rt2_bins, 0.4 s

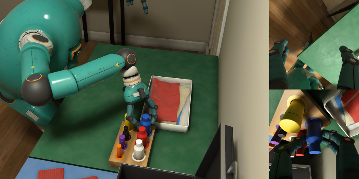R 547 -380 78, 34 -30 -89, 66 75 0, 33, tips 0 -25 145, 12 26 146, -12 24 147. L 382 306 203, 8 0 -100, 71 -71 6, 126, tips 0 75 145, 12 -74 146, -12 -74 146. Base. Camera 677 -1164 847, -16 77 -62, 98 21 0

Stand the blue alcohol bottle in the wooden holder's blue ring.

0 128 128 124 128 128 128 219 128 128 128 128 128 128 128 128 128 128 128 128 128 128 128 0 128 128 128 128 128 128 128 128 128 128 128 128
